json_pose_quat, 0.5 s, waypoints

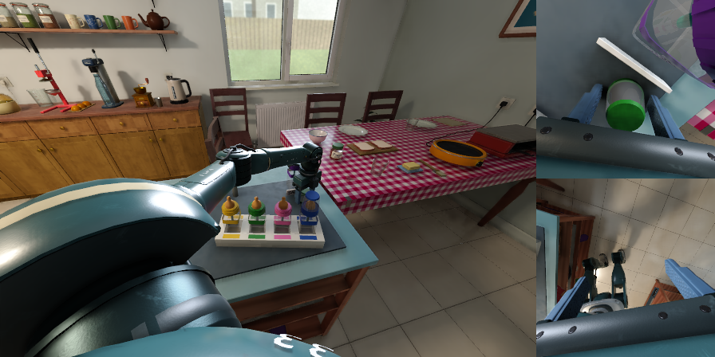R 393 -276 476, 0 0 -100, 0 -100 0, 110. L 590 365 22, 0 0 -100, 99 -14 0, 66. Base. Head 46 36. Camera 90 63 529, 56 58 -59, 72 -69 0
{"right": {"position": [0.393, -0.276, 0.476], "rotation": [0.000, -1.000, 0.000, 0.000], "gripper": 0.110}, "left": {"position": [0.590, 0.365, 0.022], "rotation": [0.000, -0.755, -0.656, 0.000], "gripper": 0.066}, "base": [0.000, 0.000, 0.000], "head": [0.805, 0.629]}

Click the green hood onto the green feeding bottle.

{"left": {"position": [0.590, 0.365, 0.023], "gripper": 0.047}}
